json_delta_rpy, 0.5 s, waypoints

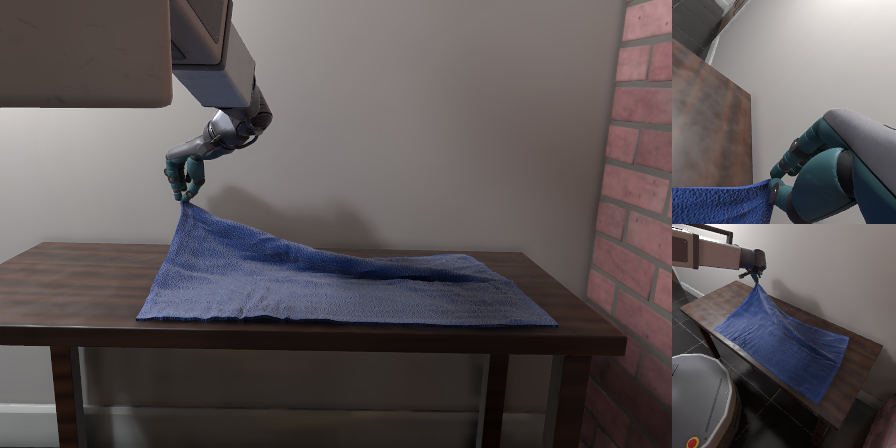R 422 518 118, 7 30 -95, -41 88 25, 6, tips 17 44 120, 21 56 121, 4 73 123, -13 73 120, -27 75 108. Camera -34 -447 310, 64 74 -23, 76 -65 3

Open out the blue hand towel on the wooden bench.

{"arm": {"position": {"x": 8.1, "y": 34.5, "z": -57.1}, "rotation": {"roll": 6.9, "pitch": -2.1, "yaw": -9.2}, "grip": 0.00, "thumb": {"thumb_x": 1.8, "thumb_y": 5.1, "thumb_z": -2.0}, "index": {"index_x": -0.5, "index_y": -8.3, "index_z": -2.8}, "middle": {"middle_x": 0.0, "middle_y": -0.7, "middle_z": 0.0}, "ring": {"ring_x": 0.0, "ring_y": -0.1, "ring_z": 0.0}, "little": {"little_x": 0.0, "little_y": 0.2, "little_z": 0.2}}}
